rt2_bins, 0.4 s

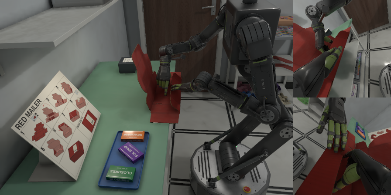R 404 -35 833, 1 0 -100, 8 100 0, 71, tips 15 -12 123, 15 103 124, 6 44 74, -10 40 66, -22 39 60. L 282 71 831, 9 -12 -99, -57 80 -15, 30, tips 56 -104 75, 27 -144 97, 4 -153 102, -20 -150 89, -40 -123 85. Base. Camera 308 1133 1517, 16 -83 -53, -99 -13 -8

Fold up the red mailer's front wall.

0 128 128 128 128 128 128 107 128 128 128 128 128 128 128 128 128 128 128 128 128 128 128 129 128 127 128 128 128 176 128 128 128 128 128 128 128 128 128 130 130 129 128 128 128 128 128 128
